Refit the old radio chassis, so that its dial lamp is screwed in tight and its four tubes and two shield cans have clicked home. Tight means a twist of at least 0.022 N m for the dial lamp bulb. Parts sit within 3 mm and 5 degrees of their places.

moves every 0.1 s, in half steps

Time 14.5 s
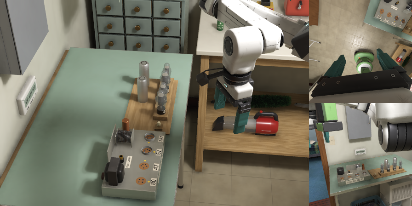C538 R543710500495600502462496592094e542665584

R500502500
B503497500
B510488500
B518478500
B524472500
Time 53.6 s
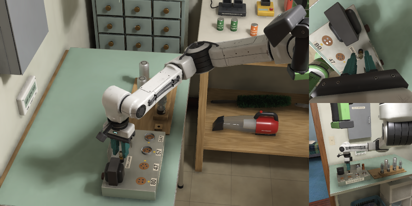C538 R464794559500600500408500540026e533730609

R513424534500480500500e506460544
R524436563500476500504e523470564
R534464584500476500500e538486574
R540488597500478497507e551494579
R542498601500478497500e556498576
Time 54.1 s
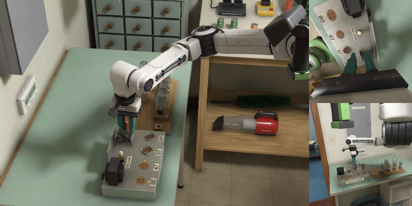C538 R471781575500600500402500522028e541724626

R542496601500480500508e559496573
R540496603500480500500e562496568
R540496603500480500500e562492562
R540496603500478500500e564492558
R542496601500478500505e564488555
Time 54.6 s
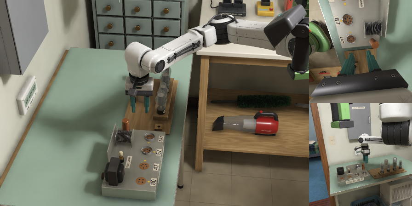C538 R481780599499600500400499505036e557722643

R542496601500480497500
R540496600500480497503
R539496601500480500500
R540496603500478500503e564482538
R542496601500478500500
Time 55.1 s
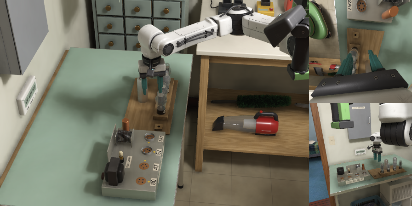C538 R491779625500600500401500486047e575720654

R542496601500478500503
R540500600500480500500
R532512583500480500500e544492516
R522532551501482499500
R509536524501488499500
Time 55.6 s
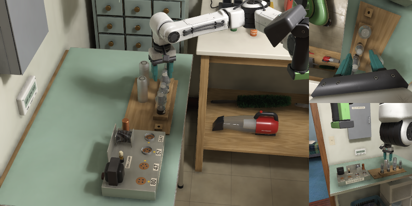C538 R502781649500600500406500466050e587718659

R503522506
R501506501
hold
hold
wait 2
R500522500
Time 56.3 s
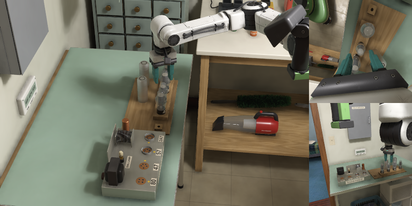C538 R502783650500600500407500464050e587719659

R500546500
R500568500
R499572499e497532489
R501566499e497530489
R500548500e497520491
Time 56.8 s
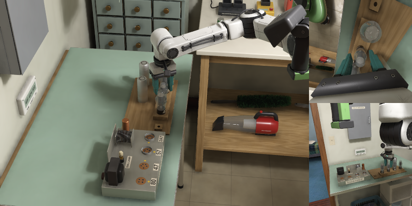C538 R502797650500600500407500464050e587727656

R500526500
R500510500
hold
R501500501500500500460
R500500500500500500460
R500500500500500500460
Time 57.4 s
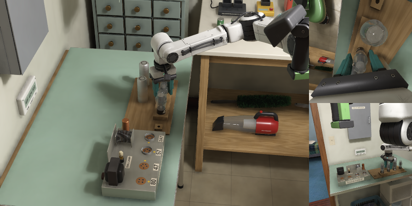C538 R502801650500600500407500464050e586728656

hold
hold
R500502500500500500460
R500502500500500500463
hold
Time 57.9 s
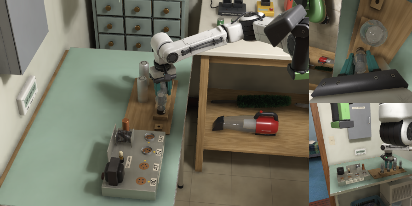C538 R502801650500600500407500464035e586728656

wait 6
R500504500
hold
hold
R500492500500490500500
R500480500500480500500
R501466501500472500500
R501460501500466500500
